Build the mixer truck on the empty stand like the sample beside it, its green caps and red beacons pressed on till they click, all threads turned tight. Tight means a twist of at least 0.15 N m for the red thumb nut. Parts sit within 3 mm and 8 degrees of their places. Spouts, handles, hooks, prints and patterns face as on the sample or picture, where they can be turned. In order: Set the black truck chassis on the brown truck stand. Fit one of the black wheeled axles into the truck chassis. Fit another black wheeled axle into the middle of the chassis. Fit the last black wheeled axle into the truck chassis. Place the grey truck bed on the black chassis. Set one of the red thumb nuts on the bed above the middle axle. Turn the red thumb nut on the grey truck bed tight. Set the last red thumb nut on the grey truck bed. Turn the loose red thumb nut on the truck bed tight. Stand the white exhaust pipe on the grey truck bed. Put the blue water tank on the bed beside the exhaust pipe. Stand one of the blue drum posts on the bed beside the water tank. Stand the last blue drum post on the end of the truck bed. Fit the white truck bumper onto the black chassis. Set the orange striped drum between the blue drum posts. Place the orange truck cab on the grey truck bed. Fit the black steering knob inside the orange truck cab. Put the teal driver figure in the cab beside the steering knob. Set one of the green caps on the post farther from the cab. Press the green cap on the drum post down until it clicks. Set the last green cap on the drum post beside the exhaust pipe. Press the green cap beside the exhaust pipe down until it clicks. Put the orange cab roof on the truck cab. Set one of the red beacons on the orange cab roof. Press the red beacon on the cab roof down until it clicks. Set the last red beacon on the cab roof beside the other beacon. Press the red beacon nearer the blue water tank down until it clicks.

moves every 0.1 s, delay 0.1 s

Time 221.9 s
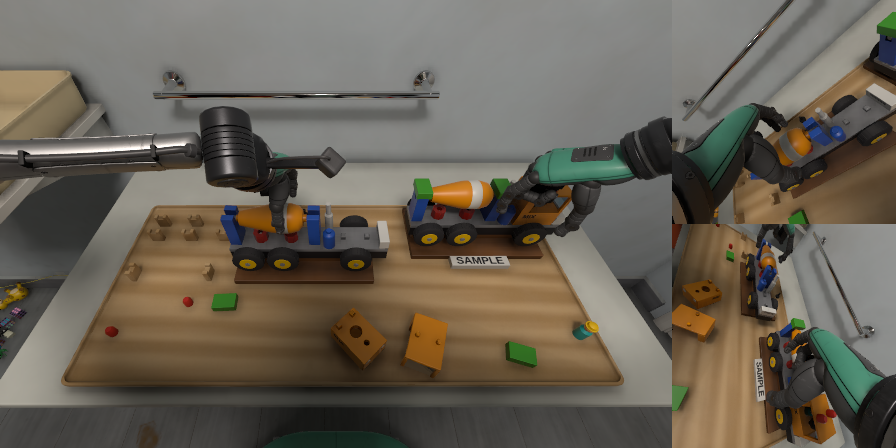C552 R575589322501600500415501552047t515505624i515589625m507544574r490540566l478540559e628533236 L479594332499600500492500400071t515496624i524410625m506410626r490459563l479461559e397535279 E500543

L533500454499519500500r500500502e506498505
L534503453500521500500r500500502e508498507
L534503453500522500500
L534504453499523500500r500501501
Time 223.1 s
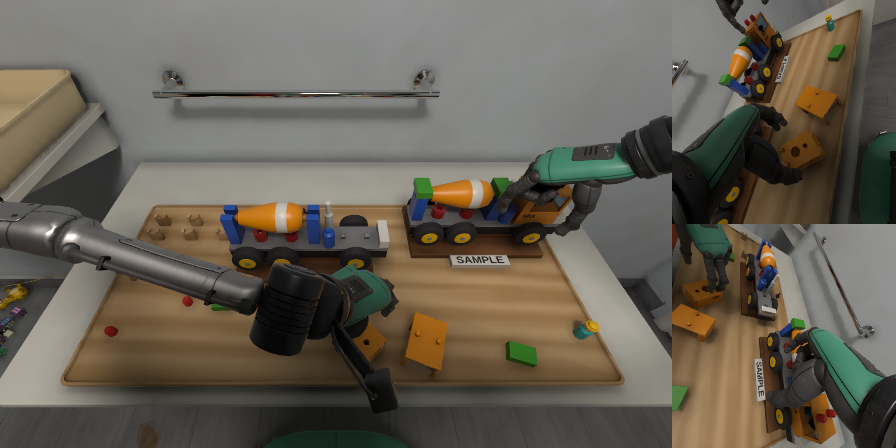C552 R575588322501600500415501552047t515505624i515589625m507544574r490540566l478540559e628533236 L510618292498600500427498432074t515498624i524409625m506409626r490460566l479461559e411548287 E500543

L500513500500500500500
hold
hold
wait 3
L499499501
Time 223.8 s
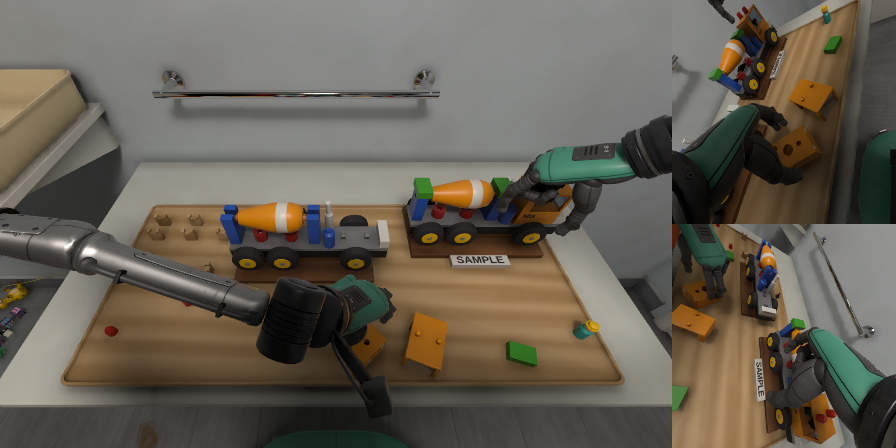C552 R575588322501600500415501552047t515505624i515589625m507544574r490540566l478540559e628533236 L510621292498600500427498432074t515498624i524409625m506409626r490460566l479461559e411549287 E500543

hold
hold
hold
L501505500500500499500
L502511500500499498500
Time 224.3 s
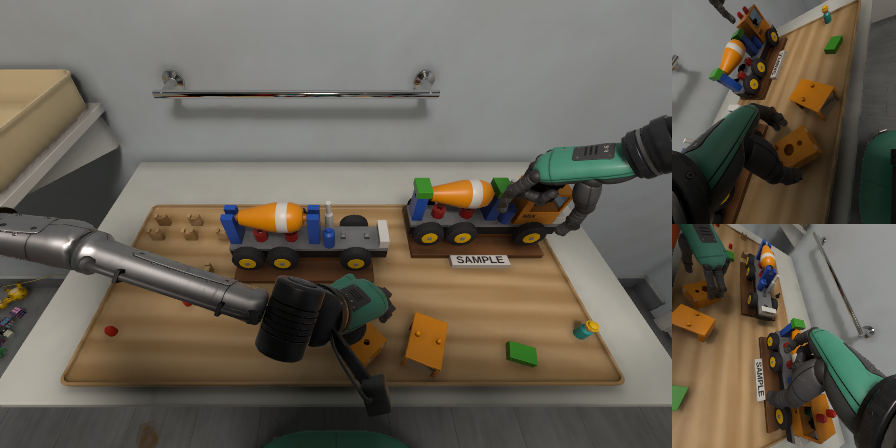C552 R575588322501600500415501552047t515505624i515589625m507544574r490540566l478540559e628533236 L509621292498600500427499432074t515498624i524409625m506409626r490460566l479461559e411549287 E500543

L502516500
L501516500t500497500i500503500m500503500
L500513500t500491500i500508500m500508500
L500509500t500488500i500512500m500512500
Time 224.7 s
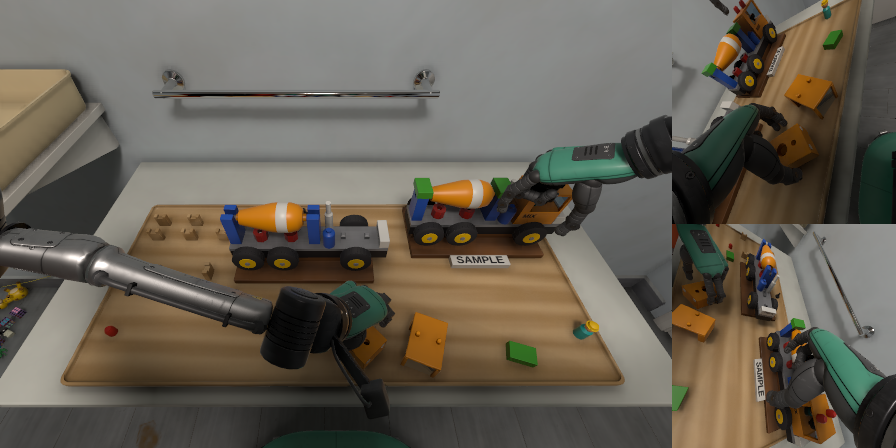C552 R575588322501600500415501552047t515505624i515589625m507544574r490540566l478540559e628533236 L510628292499600500428499431068t515495624i524412625m506412626r490460566l479461559e411554286 E500543

L500504500t500488500i500512500m500512500
Lt500497500i500502500m500502499
Lt501486498i499505499m500505498r500499498l500500499
L500500500t502472495i499511499m500511497r500500497l501500497
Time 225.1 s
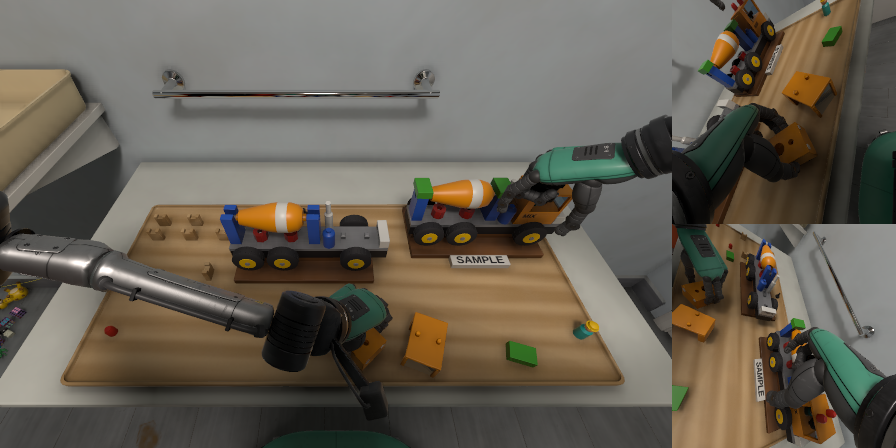C552 R575588322501600500415501552047t515505624i515589625m507544574r490540566l478540559e628533236 L510629292499600500428500431054t515488624i524419625m506419625r490460566l479461559e412554286 E500543

Lt503465491i499517497m500516496
Lt502467492r500500497
Lt503465490i498521496m499519495r500500497l501499498
Ll501499498
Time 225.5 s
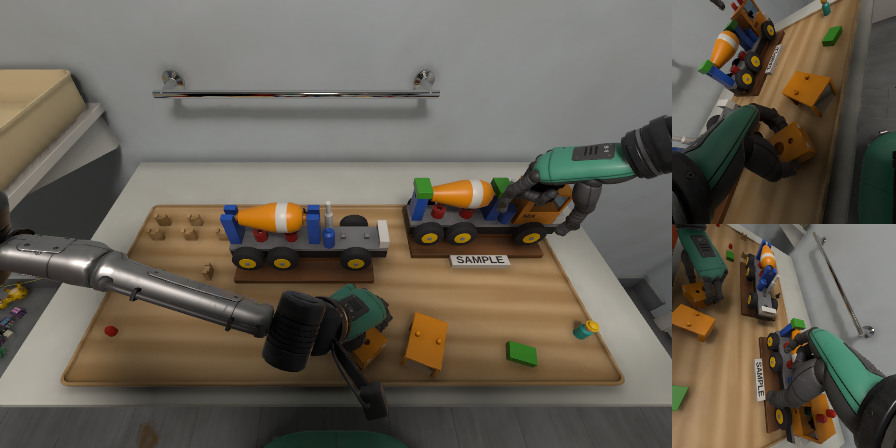C552 R575588322501600500415501552047t515505624i515589625m507544574r490540566l478540559e628533236 L510629292499600500428500431050t515485624i524420625m507420625r490460562l479461556e412554286 E500543

Lr500500497l500500498
Ll500500498
hold
Lr500499497l500499498
hold
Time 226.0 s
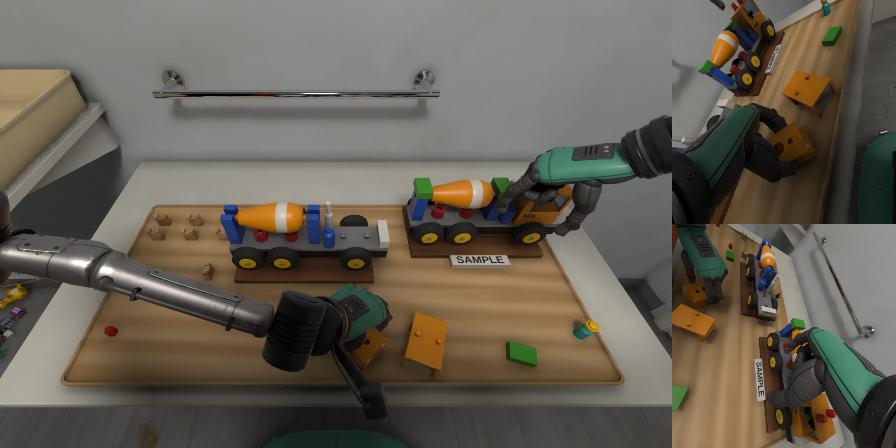C552 R575588322501600500415501552047t515505624i515589625m507544574r490540566l478540559e628533236 L510629292499600500428500431050t515485624i523420625m506420625r490460559l479460553e412554286 E500543

L500495500
L500486500
L500473501500498500500i499520497m500518496r500499499l500499499e497484503
L500460502500496500500e498477505
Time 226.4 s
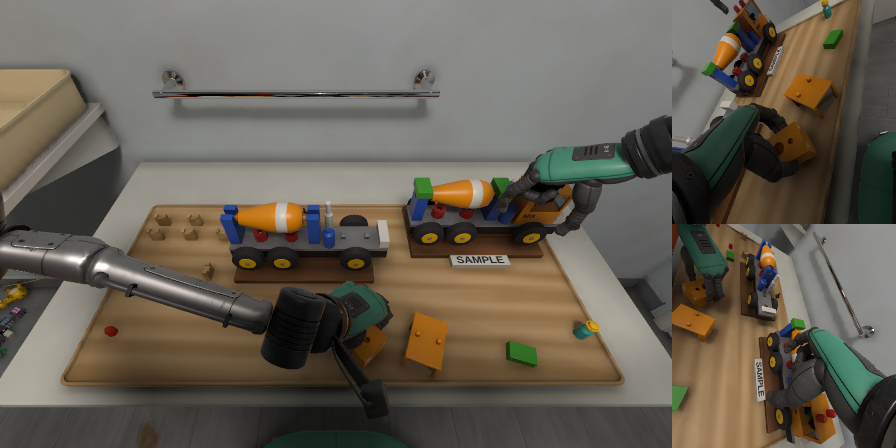C552 R575588322501600500415501552047t515505624i515589625m507544574r490540566l478540559e628533236 L510624292500600500428500430050t515485624i523420625m506420625r490459557l478459552e411552286 E500543

L499452508500491500500e500475505
L500452518500485500500t503466491i498519496r499498499e503478506
L501457531500479500500t502468492i498518497m499517496e508481507
L501467541500476501500t502469493i498517497m499516496e513486509
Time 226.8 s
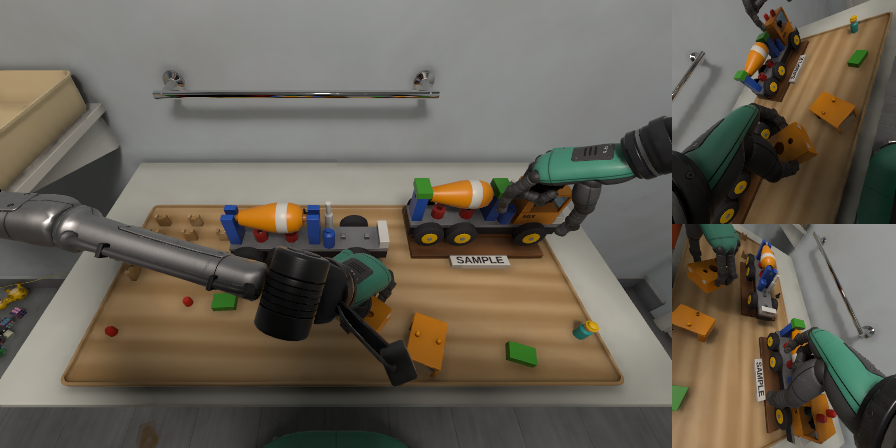C552 R575589322501600500415501552047t515505624i515589625m507544574r490540566l478540559e628533236 L510607297500600500440500420050t515485624i524421625m506420625r490457556l478458551e411545288 E500543

L502477548500475501500t502470493i499516497e517491509
L502486553500475501500t502471493m500515496e519495509
L502490555500475500500e522496509
L502494555501476500500e523498509
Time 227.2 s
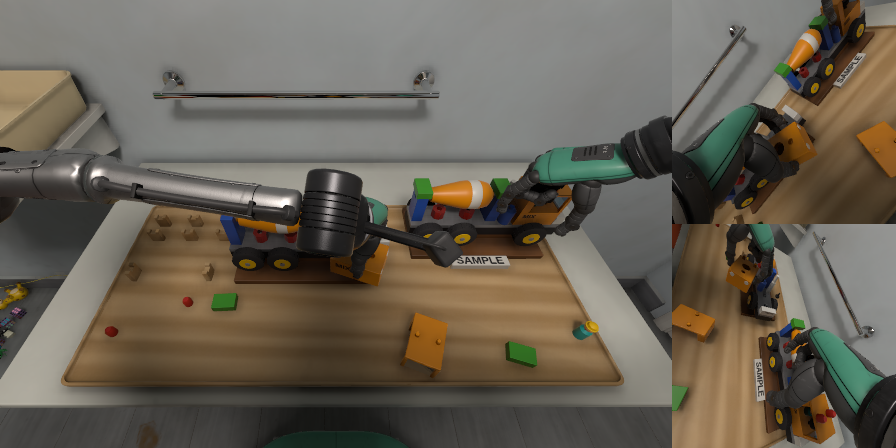C552 R575589322501600500415501552047t515505624i515589625m507544574r490540566l478540559e628533236 L510598320500600499475499403050t515486624i524421625m506420625r490457556l478458551e419540292 E500543

L502498551501479500500t503469492m499516496e523500508
L502503545501484500500t503467492i498517497
L501510532501489500500
L501515516501494500500
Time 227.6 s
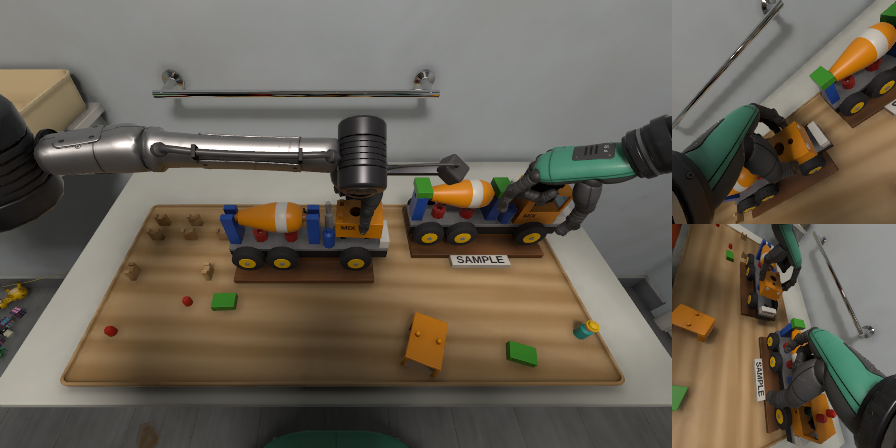C552 R575588322501600500415501552047t515505624i515589625m507544574r490540566l478540559e628533235 L511598338500600499499499400050t515486624i523421625m506421625r490457556l478458551e427541294 E500543

L500514504
hold
hold
L500500499
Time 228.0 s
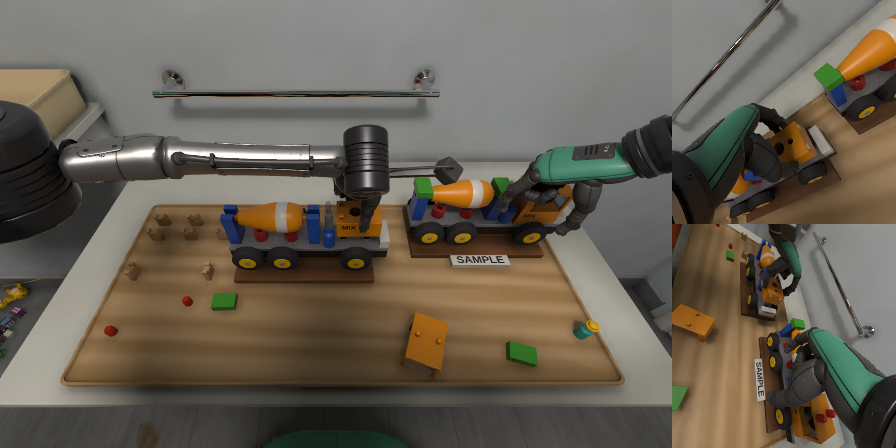C552 R575588322501600500415501552047t515505624i515589625m507544574r490540566l478540559e628533236 L511602339500600500501500400050t515486624i523421625m506421625r490457556l478458551e428543295 E500543

hold
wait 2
L500501500
L500503501500500501500
L500505501
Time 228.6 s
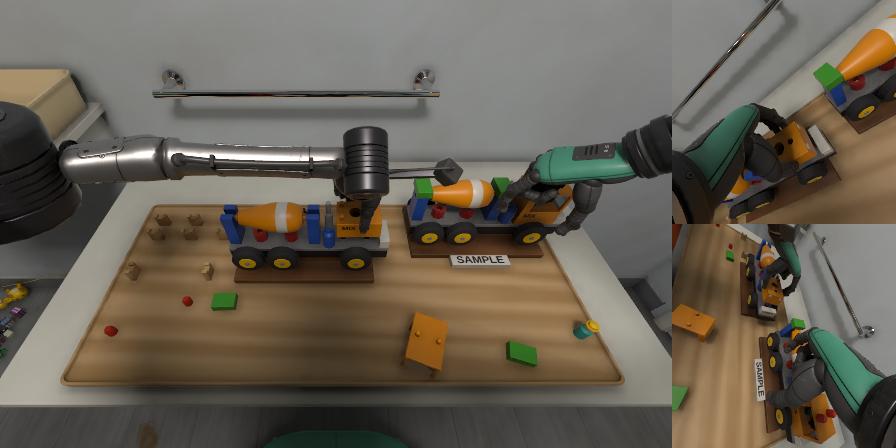C552 R575588322501600500415501552047t515505624i515589625m507544574r490540566l478540559e628533236 L511603339500600500501500400050t515486624i523421625m506421625r490457556l478458551e429543295 E500543

L500505501
L500506500
L500506500
L500506500
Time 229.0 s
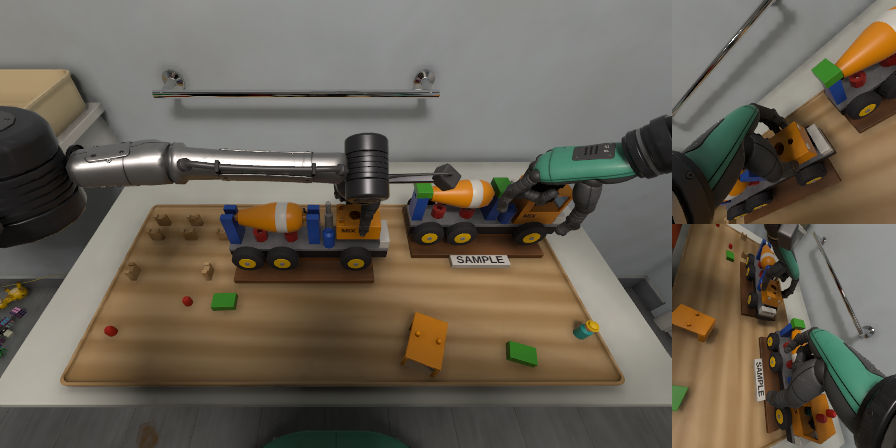C552 R575588322501600500415501552047t515505624i515589625m507544574r490540566l478540559e628533236 L511605339499600500501500400050t515486624i523421625m506421625r490457556l478458551e429544295 E500543

L500505500
L500505500
L500506499
L500506499
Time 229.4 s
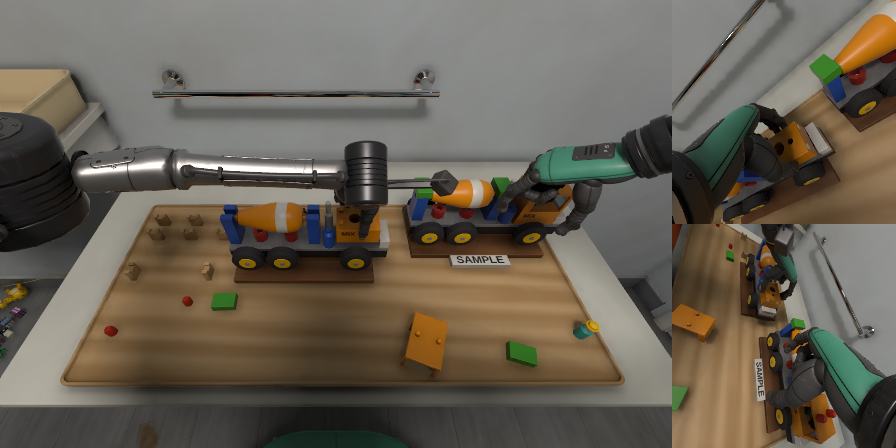C552 R575588322501600500415501552047t515505624i515589625m507544574r490540566l478540559e628533236 L511608339499600500501500400050t515486624i523421625m506421625r490457556l478458551e429546294 E500543

L500506500
L500505500
L500505500
L500505500e502499500
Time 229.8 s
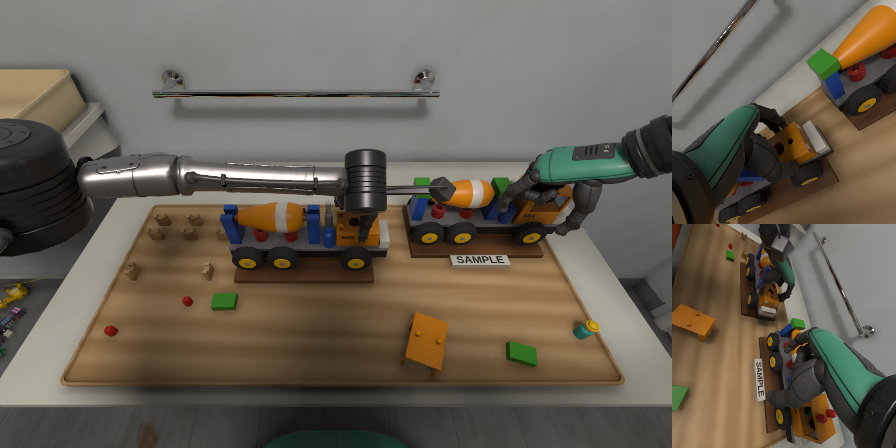C552 R575588322501600500415501552047t515505624i515589625m507544574r490540566l478540559e628533236 L511610339499600500501500400050t515486624i523421625m506421625r490457556l478458551e429547294 E500543

L500506500
L500506500
L500508499t502467491
L500507499
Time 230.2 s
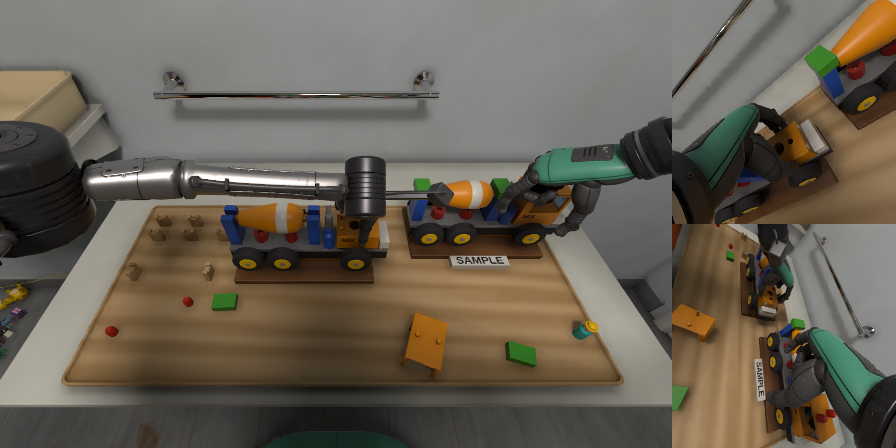C552 R575589322501600500415501552047t515505624i515589625m507544574r490540566l478540559e628533236 L511613340499600500500500400050t515486624i523421625m506421625r490457556l478458551e430547294 E500543

L500505500
Lt503465491i499519497m500517496
Lt503464490
L499505499
hold
L500500500
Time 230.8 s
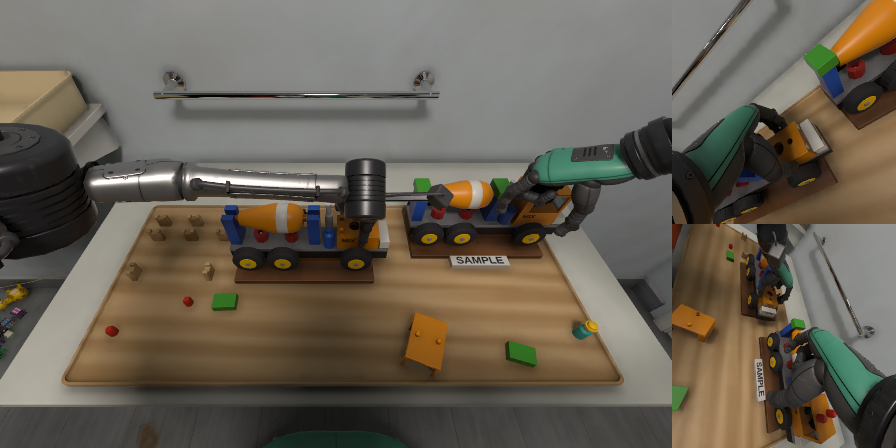C552 R575589322501600500415501552047t515505624i515589625m507544574r490540566l478540559e628533236 L511613340499600501501501400050t514485624i523421625m506421625r490457556l478458551e430548295 E500543

hold
hold
hold
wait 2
Lt501480497i499510499m500510498
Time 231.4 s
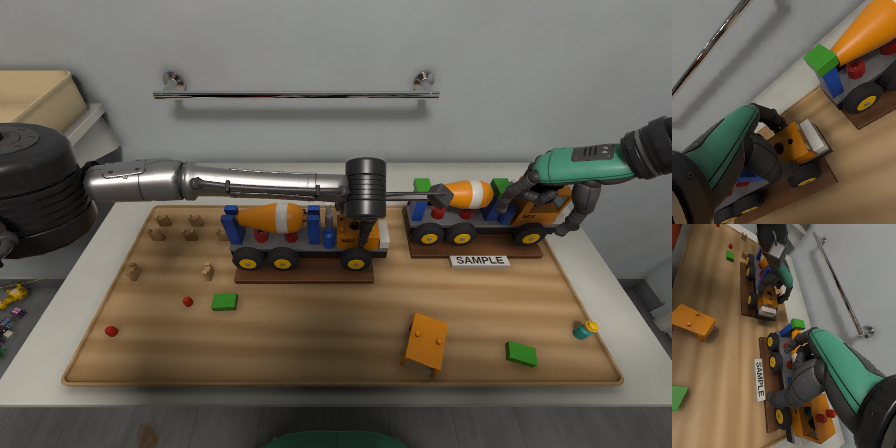C552 R575589322501600500415501552047t515505624i515589625m507544574r490540566l478540559e628533236 L511613340499600500501500400051t514487624i523420625m506420625r490457556l478458551e430547294 E500543

Lt500498500i500501500m500501500
Lt500501500i500499500m500499500
Lt500501500i500498500m500498500
Lt500501500i500498500m500498500
Lt500502500i500498500m500498500
Lt501508500i500493500m500493500r500501502l500501501
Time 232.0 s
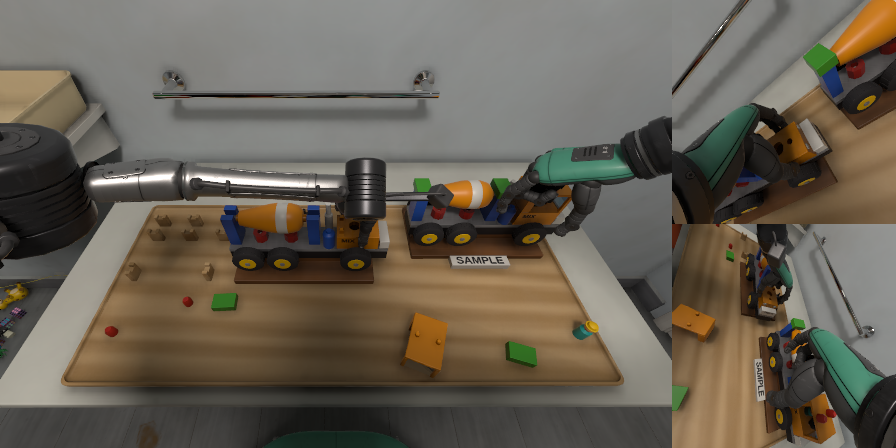C552 R575589322501600500415501552047t515505624i515589625m507544574r490540566l478540559e628533236 L511613339499600500501500400056t514489624i523418625m506418625r490457556l478458551e430548294 E500543

Li500492500m500493500r500502506l501502505
Lt501505500i500495500m500495500r500501504l500501504
Lt500501500i500499500m500499500r501503504l500501503
Lr500502504l500500502
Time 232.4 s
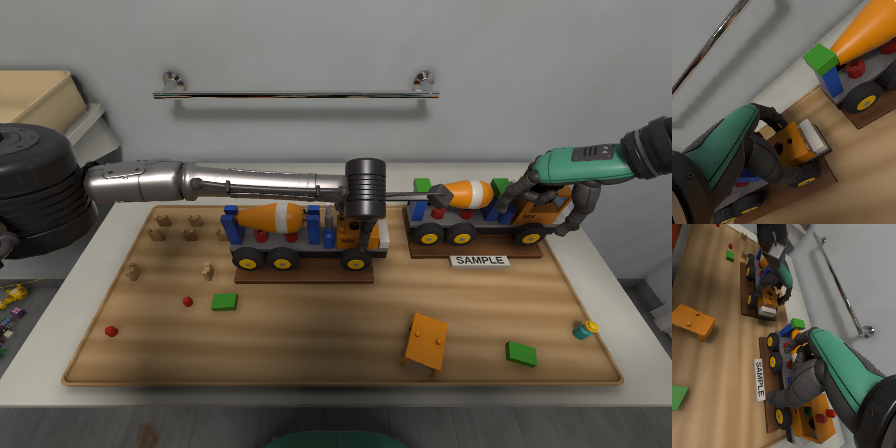C552 R575589322501600500415501552047t515505624i515589625m507544574r490540566l478540559e628533236 L511613339499600500501500400069t515495624i523411626m506411625r490459561l478460555e430548294 E500543

hold
Lr500500502l501500502
Lr500500502
Ll500500502
Ll500500502
R496501502t500505500i500495500 L499495499r500499501
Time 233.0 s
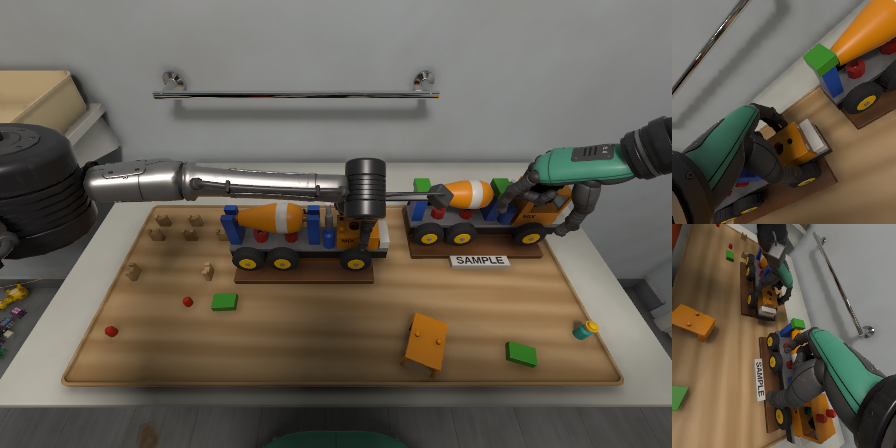C552 R575589322501600500415501552047t515505624i515589625m507544574r490540566l478540559e628533236 L511613339499600500501500400069t515495624i523411626m506412625r490461565l478460558e430548294 E500543

R488504505t500511500i500489500 L499486499
R476507511t500512500i500488500 L498473500500501500500t500502500i500498500m500498500
R463510517500499500500t500511500i500488500 L494460499499505500500
R454513522t500509500i500488500 L484455496499510500500e474476496
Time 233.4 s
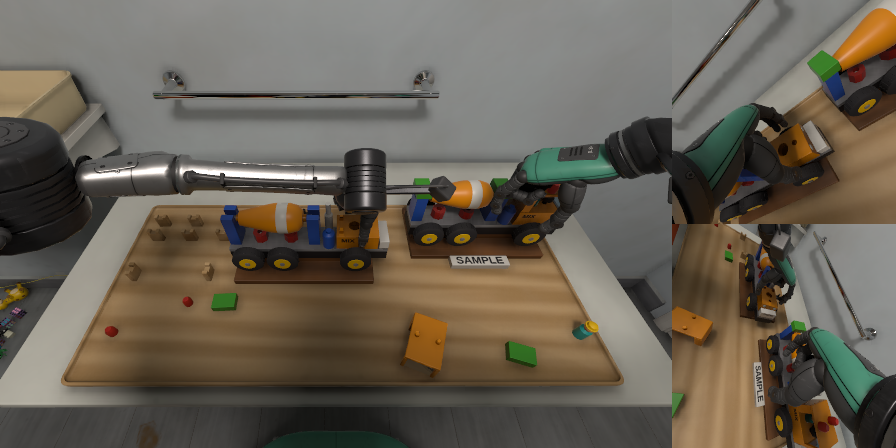C552 R568591325501600499415501552031t515515624i515578625m507544574r490540566l478540559e626531244 L510605339499600500500500400070t515496624i523410626m506411626r490460566l478460559e427544294 E500543

R449514524501499500500t500509500i500489500 L468460492500514500500e457477488
R448515524t500509500i500495500 L455472487500518500500e444483478
R448514524501499501500t501501499i501496499 L447484484500520500500e438491468
R448515523501499501500t501513497i502484496m500500498r500500498l501500499 L445494483499521500500e438495460
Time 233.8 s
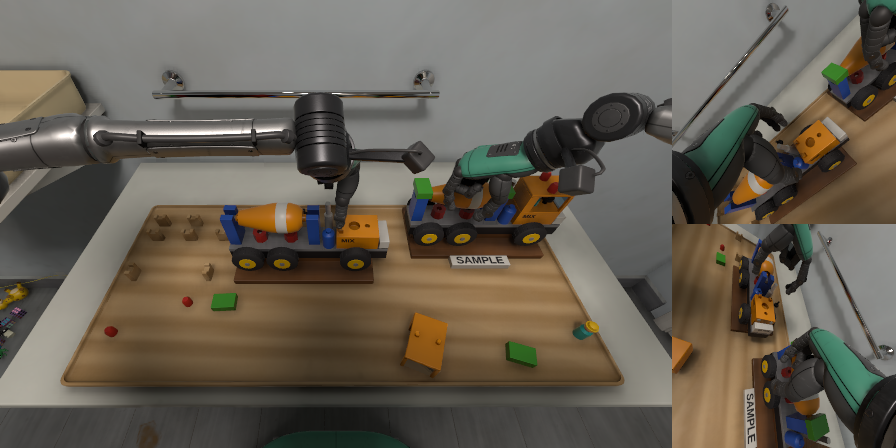C552 R549597334501600499414501551015t515525624i515568625m507544574r490540566l478540559e618528263 L497591335499600500479500402072t515497624i524409626m506410625r490460566l478460559e407536286 E500543

R448514524t500502500i500498500m500500501r500500501l501500501 L444499484499522500500e443497454
R449514524501499500500t501511498i501491498m500500499r500500499l501500500 L444501484499523500500
R449515524t500497502i499508502m500500501r500500501l500500501e461503539 L444501484499523500500
R449514524501499501500e458504536 L444500483499522500500
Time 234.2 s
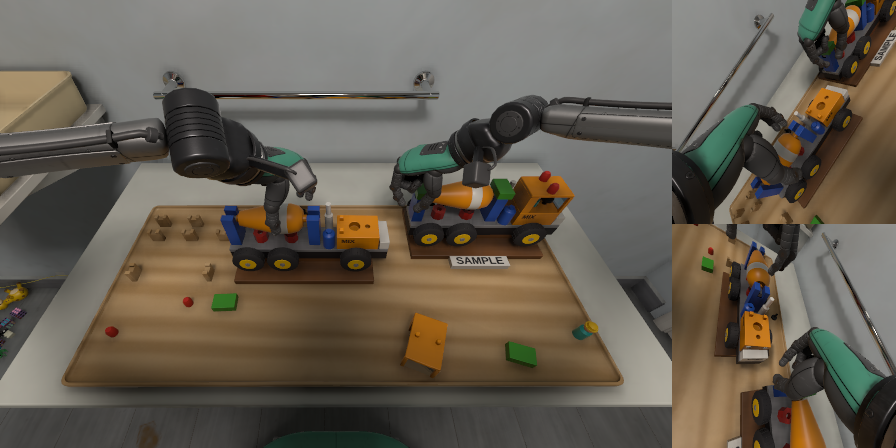C552 R528603344501600499413501550003t516533623i516559624m507544573r490540566l479539559e604529280 L475591328499600500450500413072t515497624i523409626m506410625r490460566l478460559e385536266 E500543

R449514524501499501500e455507533 L444500484499520500500
R449514524e453511529 L446501484499518500500
R449515524501499500500e451514525 L451504486499516500500
R449515524e449517521 L461507489499512501500
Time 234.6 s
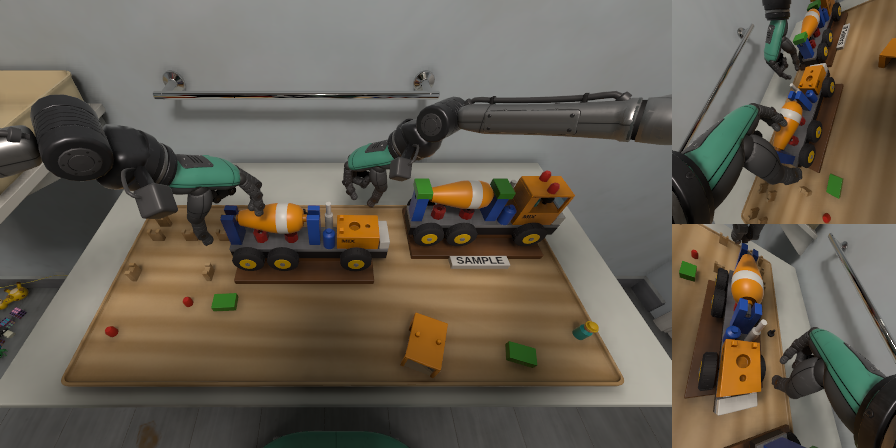C552 R510608352500600499413501549011t515529625i515566625m507544574r490540566l479539560e590531289 L456591322499600500431500428072t515497624i523409626m506410625r490460566l478460559e377535249 E500543

R450516524e447521517 L475511493499507501500
R453517523e446523512 L487510496500504500500
R459519521501499501500e448525506 L495506499500502500500
R469520515
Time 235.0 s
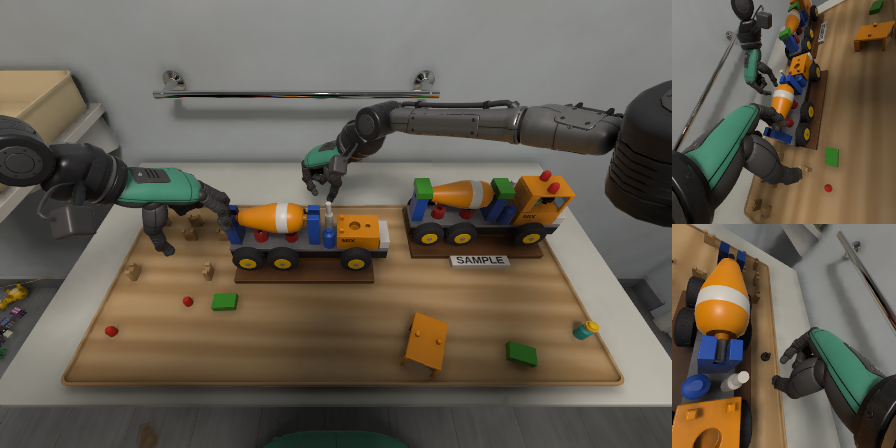C552 R488616362500600499412501548011t515529625i515566625m507544574r490540566l479539560e563542297 L444594319499600501422500437072t515497624i523409626m506410625r490460566l478460559e374535239 E500543

R482520508
R494516504 L501500499
hold
hold
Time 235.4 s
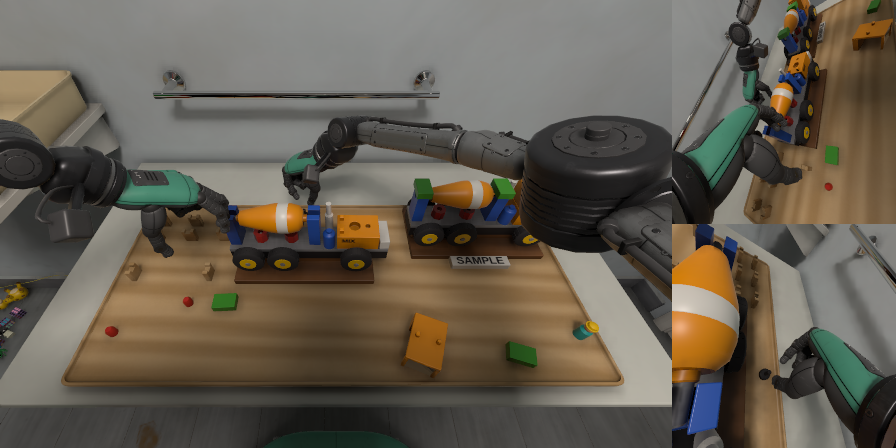C552 R481623365500600499412500547011t515529625i515566625m507544574r490540566l479539560e555548296 L444595319499600500422499437072t515497624i523409626m506410625r490460566l478460559e374536240 E500543

hold
R500500500
hold
R500505498500500499500 L500500500
R500509496
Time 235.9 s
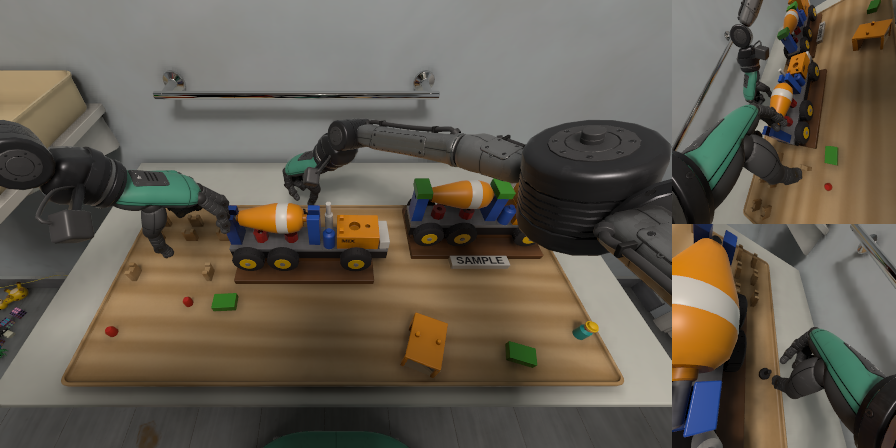C552 R481623366500600500412500547011t515529625i515566625m507544574r490540566l479539560e555548296 L444595319499600500422499437072t515497624i523409626m506410625r490460566l478460559e374536240 E500543

R499514495499500499500
R500514497t500504500i500498500
R500513499t500507500i500495500
R500509500
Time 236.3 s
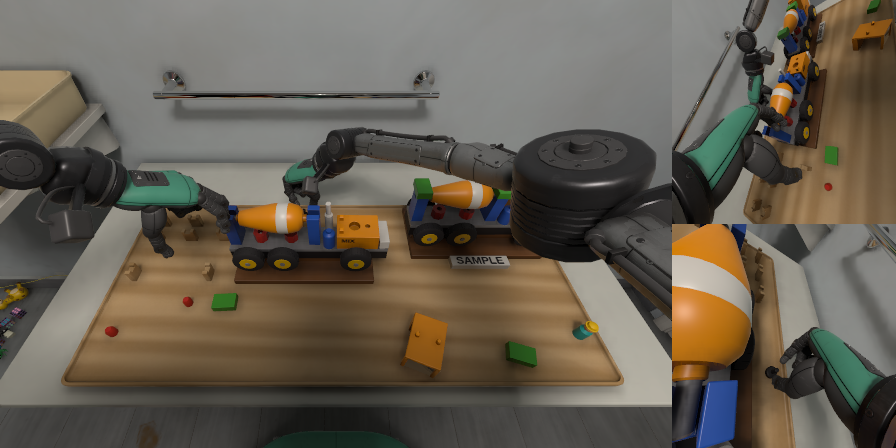C552 R481629364501600499412501547009t515530625i515565625m507544574r490540566l479539560e553551296 L444595319499600500422499437072t515497624i523409626m506410625r490460566l478460559e374536240 E500543

R500505500t499506500i500495500
R500502499t500506500i501495500
Rt500506500i501495500
Rt500506499i501495500
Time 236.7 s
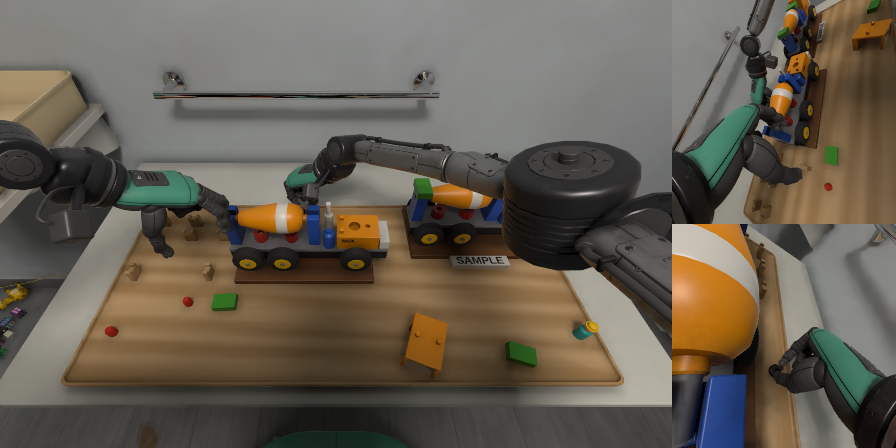C552 R481631364501600499412501547000t515538625i516559626m507544574r490540566l479539560e553553295 L444595319499600500422499437072t515497624i523409626m506410625r490460566l478460559e374536240 E500543

Rt500504499i500497499
Rt501508497i501493497m500500499r500500499l500500499
Rt501512496i501489496m500500497r500500497l500500497
Rt501513495i502488495l501500497
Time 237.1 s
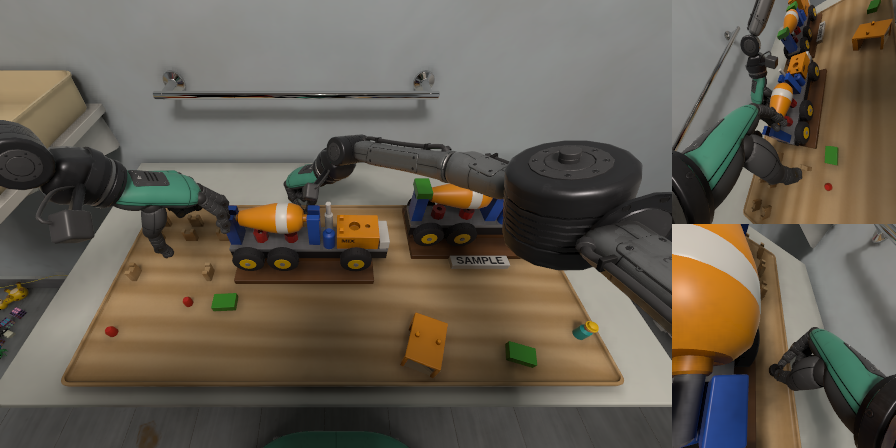C552 R481631364501600499412501547000t515540625i516558625m507544574r490540566l479539559e553552295 L444595319499600500422499437072t515497624i523409626m506410625r490460566l478460559e374536240 E500543

Ri502488496m500500497r500500497
Rt501510497i502490497m500500497r500500497l501501498
Rt501506498i501494498m500500497l500500498
R500495500t501505498i501494498m500500497r500500497l500500498
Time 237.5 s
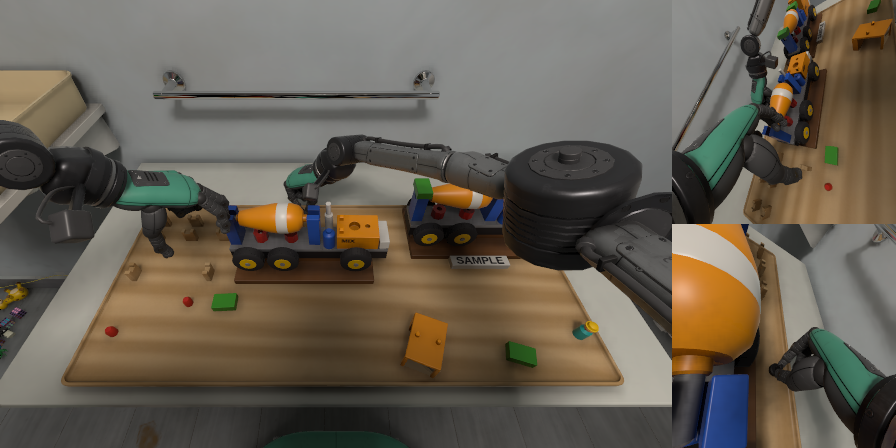C552 R481631364501600499412501547000t515540624i516558626m507544570r490540562l479540556e553553295 L444595319499600500422499437072t515497624i523409626m506410625r490460566l478460559e374536240 E500543

R500485500m500500497r500501498l500500498
R500471501
R500456501e513470505
R501450501497501503500e514470504
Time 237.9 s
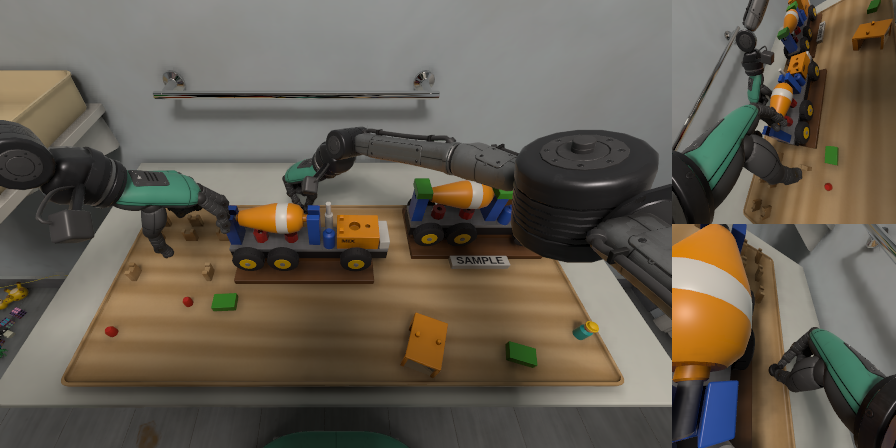C552 R481623364501600499412501547000t515539624i516557625m507544566r490541559l479540554e556546297 L444595319499600500422499437072t515497624i523409626m506410625r490460566l478460559e374536240 E500543

R502454501492503508500t501507498r500501500
R503463501488504512500t501508498i501493498r500501499
R503469502486505514500t501507498i501494498
R503473502485505515500t501508498i501493498l500501500
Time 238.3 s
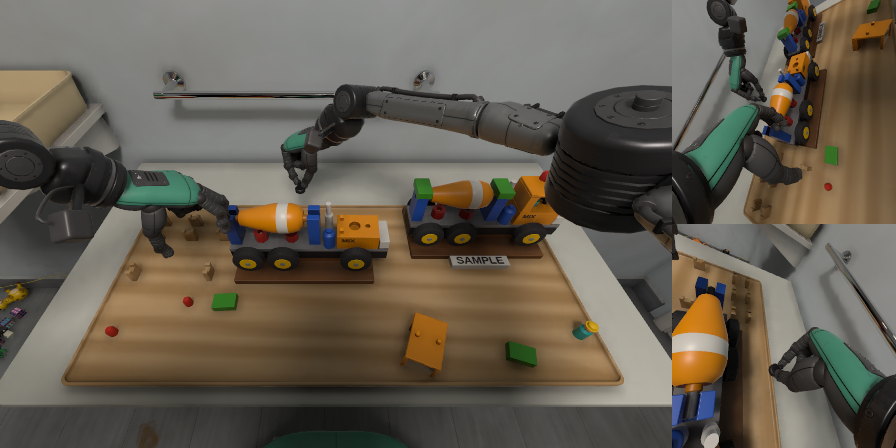C552 R481607364492599490413498550000t515540624i516557625m507544566r490541559l479540553e560541297 L444595319499600500422499437072t515497624i523409626m506410625r490460566l478460559e374536240 E500543

R503476501485505515500t501506498i501494498m500500499l500501499
R503481500488504513500t500506498
R501490499m499500500l500500501
R501497499m500500501r500500501 Le501506499
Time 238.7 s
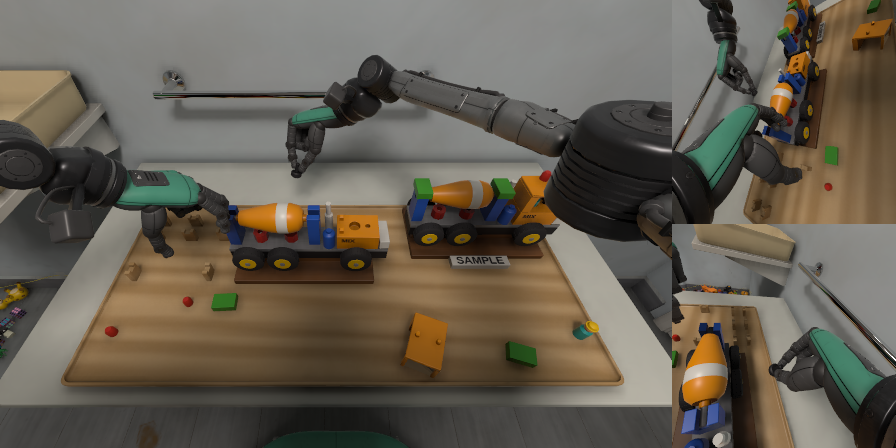C552 R482596364470591472418491557000t515539624i516558625m507544566r490542559l478541553e562544297 L444595319499600500422499437072t515497624i523409626m506410625r490460566l478460559e374536240 E500543

hold
Le500507498
Le500508498
L501500500
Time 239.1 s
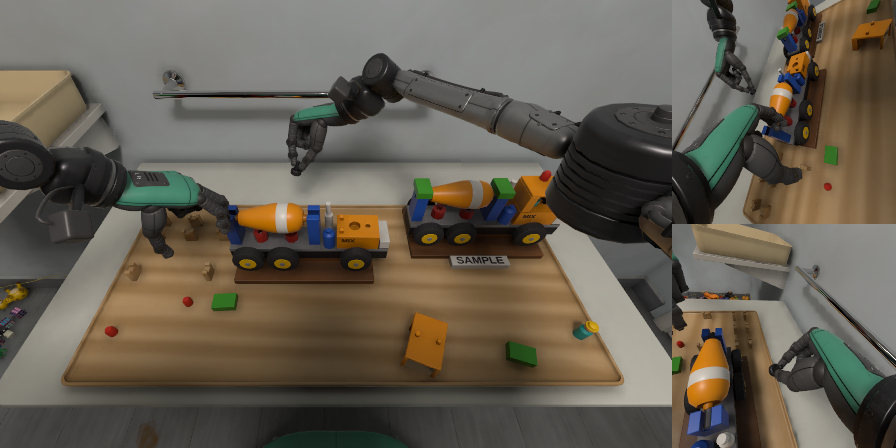C552 R482596364470591472418491557000t515540624i516558625m507544567r490542560l478541554e563544297 L444595319499600500422499437072t515497624i523409626m506410625r490460566l478460559e374538239 E500543

Le500508499
hold
Le500508498
Le501509499
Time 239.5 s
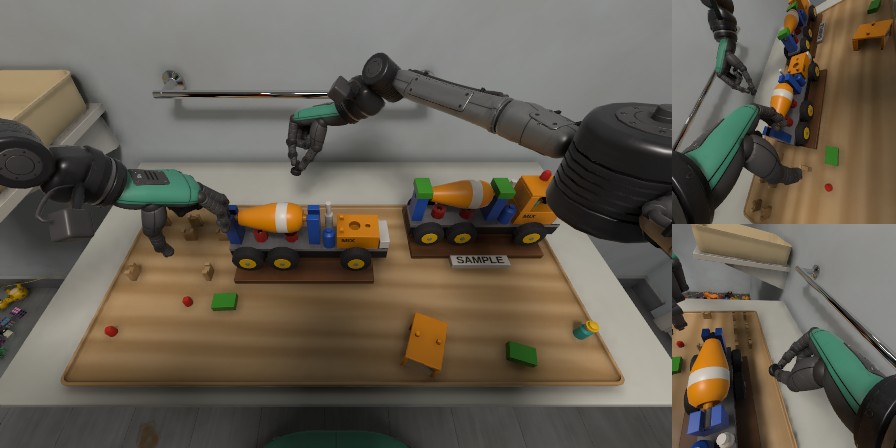C552 R482596364470591472418491557000t515540624i516558625m507544567r490542560l478541554e563544297 L444595319498600500422499437072t515497624i523409626m506410625r490460566l478460559e374541239 E500543

L500500499500499499500e501512497
Le501512497
Le502513498
L499499500e503515499
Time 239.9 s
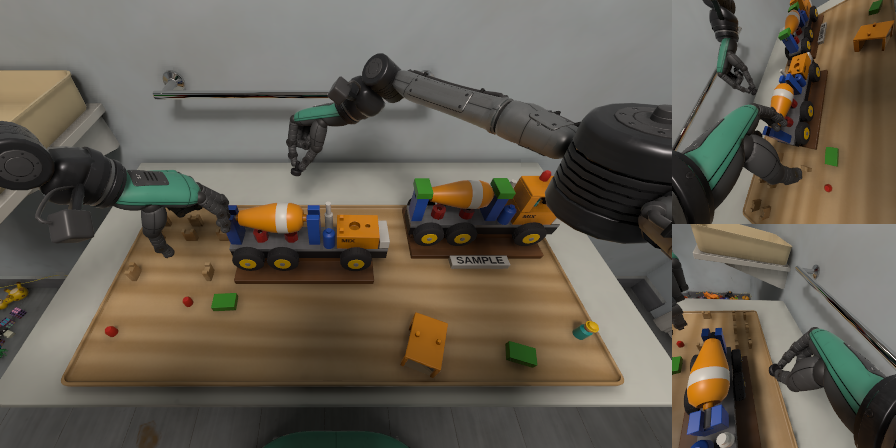C552 R482596364470591472418491557000t515540624i516558625m507544567r490542560l478541554e563544297 L444595319499600500423499437072t515497624i523409626m506410625r490460566l478460559e374545238 E500543

Le504518499
Le505521499
Le507525499
R500498500499501501500t502506498 L501499500t500496500i500503500m500503500e508527498
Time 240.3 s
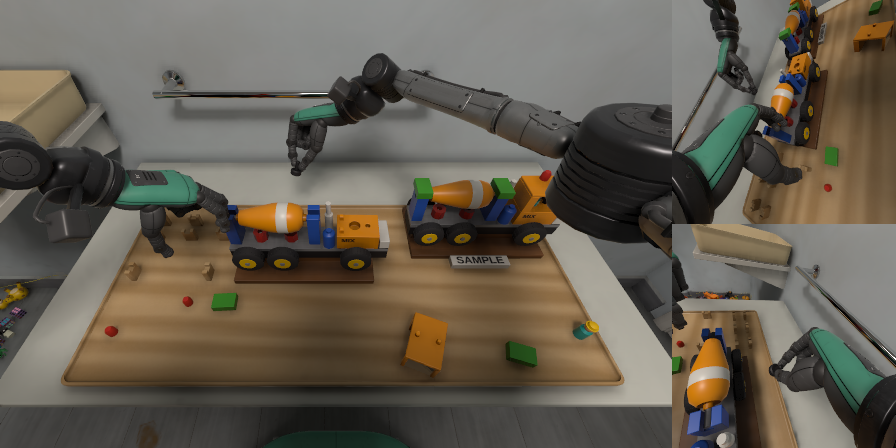C552 R482596364470591472418491557000t515540624i516558625m507544567r490542560l478541554e563544297 L444594319499600500422499437072t515497624i523409626m506410625r490460566l478460559e375551237 E500543

R502491498494502506500 L505497501501499497500t500490500i500508500m500509500e506519498
R504484496489504512500 L510494501502498493500t500487500i500511500m500512500
R507483494486505515500 L517492501504498488500t500488500i500511500m500512500
R507483493486505515500 L520490501505497484500t501500500i500503500m500501500
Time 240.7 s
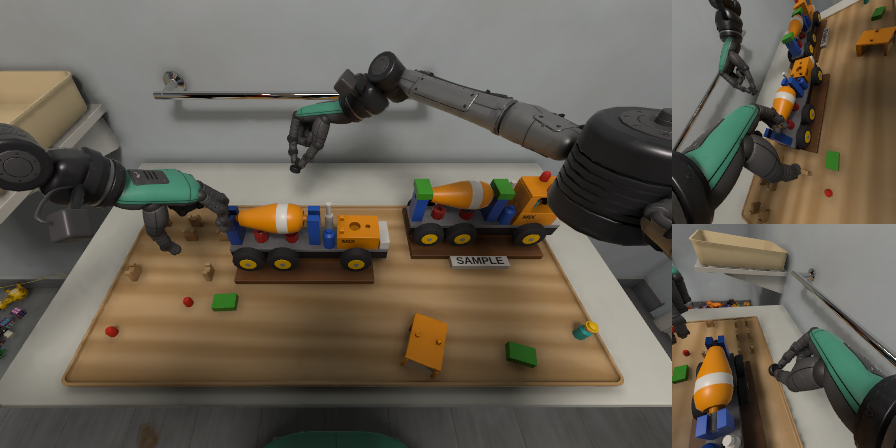C552 R482592363462586466421489560000t516539624i516558625m507544567r490542560l478541554e564545296 L446594319504600501423504436057t515489624i523417626m506418626r490460566l478460559e378559236 E500543

R508485491486505515500 L520489501505496482500t501491499i500504500m500505499r500500499l501500499
R508487488486505515500 L519490501506496481500t500499500i500503500m500503500r500500501l501501500
R509490486485505515500 L518491501506496481500t499497500i500505500m500505500r500500501
R510492485485505515500t500506499e522522488 L518492500506496481500t500494499i500505499m500503499r500499500
